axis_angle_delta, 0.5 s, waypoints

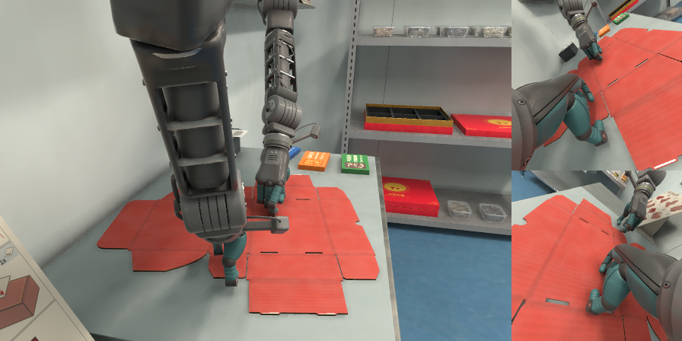R 76 -69 855, -1 -1 -100, 26 97 -1, 24, tips 16 20 106, 17 74 106, 6 44 74, -10 40 66. L 153 174 870, 1 -12 -99, -1 99 -12, 27, tips 16 -18 107, 16 -76 107, 6 -44 75, -10 -40 66. Base. Camera 106 733 1254, 2 -94 -35, -100 -2 0

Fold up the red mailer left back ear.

right position: 0.0 -0.1 -1.4; rotation: 0.31 -0.81 0.51 0.3; gripper: 2.7; thumb: 0.0 -0.1 0.2; index: -0.1 0.2 0.5; middle: 0.0 0.0 0.0; ring: 0.0 0.0 0.0
left position: 0.0 0.2 -0.7; rotation: 0.99 0.12 0.01 0.1; gripper: 2.7; thumb: 0.0 0.0 0.0; index: 0.0 0.0 0.0; middle: 0.0 0.0 0.0; ring: 0.0 0.0 0.0
base: 0.0 0.0 0.0
